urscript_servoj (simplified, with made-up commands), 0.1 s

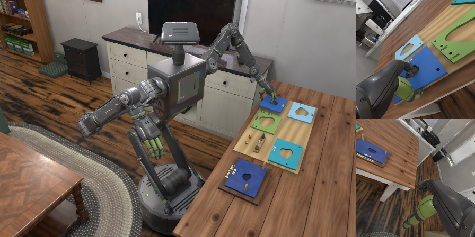R joints -33 72 77 130 89 -98 23, 299 -418 1090, 0 0 -100, 100 0 0, 96, tips 15 -12 123, 21 106 124, 4 106 125, -13 107 122, -28 104 102. L joints 33 120 -82 110 111 0 -6, 267 593 872, 6 2 -100, -96 -26 -7, 42, tips 15 -22 124, 24 -80 125, 6 -79 125, -10 -40 60, -21 -41 54. Torso joints 398. Base. Camera 950 -938 1829, -57 58 -58, 70 71 2
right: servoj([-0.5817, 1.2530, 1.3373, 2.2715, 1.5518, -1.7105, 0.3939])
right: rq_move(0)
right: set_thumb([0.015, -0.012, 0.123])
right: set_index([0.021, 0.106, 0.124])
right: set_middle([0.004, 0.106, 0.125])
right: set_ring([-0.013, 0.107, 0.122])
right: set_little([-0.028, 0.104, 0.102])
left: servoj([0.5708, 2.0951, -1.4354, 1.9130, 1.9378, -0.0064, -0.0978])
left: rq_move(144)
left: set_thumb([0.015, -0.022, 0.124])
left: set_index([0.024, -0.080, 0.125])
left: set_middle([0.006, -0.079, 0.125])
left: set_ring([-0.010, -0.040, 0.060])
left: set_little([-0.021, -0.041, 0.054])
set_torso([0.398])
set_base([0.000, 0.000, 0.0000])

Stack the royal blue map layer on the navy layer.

right: servoj([-0.5812, 1.2537, 1.3381, 2.2709, 1.5525, -1.7114, 0.3939])
left: servoj([0.6820, 2.1655, -1.4161, 1.9396, 2.0090, -0.1357, -0.1690])
left: rq_move(183)
left: set_thumb([0.016, -0.037, 0.120])
left: set_index([0.023, -0.071, 0.124])
left: set_middle([0.006, -0.070, 0.124])
left: set_ring([-0.010, -0.040, 0.058])
left: set_little([-0.020, -0.041, 0.054])
set_base([0.000, 0.000, 0.0001])
